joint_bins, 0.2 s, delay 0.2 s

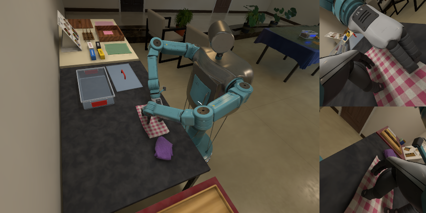R joints 110 18 -125 98 116 -23 -30, 452 12 23, 0 -1 -100, 2 100 -1, 62, tips 15 8 124, 21 85 125, 4 85 125. L joints 95 19 -104 71 120 -47 -54, 542 10 23, 0 1 -100, 3 100 1, 61, tips 15 -9 124, 21 -85 126, 4 -85 125. Torso joints 240. Base. Camera 837 677 850, -36 -62 -69, -91 39 12

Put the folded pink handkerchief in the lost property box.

126 127 128 126 130 128 125 164 128 128 128 128 128 128 128 128 128 126 127 128 124 128 128 126 164 128 128 128 128 128 128 128 128 128 129 128 128 128
